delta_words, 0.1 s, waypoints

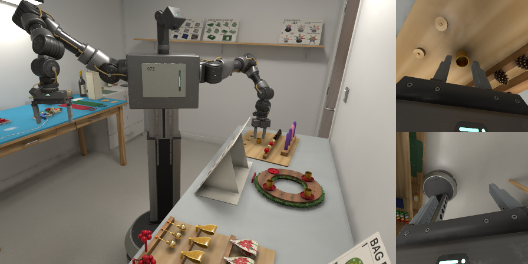R -573 331 974, 0 100 0, -99 0 -16, 110. L 421 589 1530, 0 100 0, 100 0 8, 44. Base. Camera 645, 1 35 94, 100 -3 0

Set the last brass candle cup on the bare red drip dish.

R right 1 near 1 L down 18 tipaway 0 B500500500
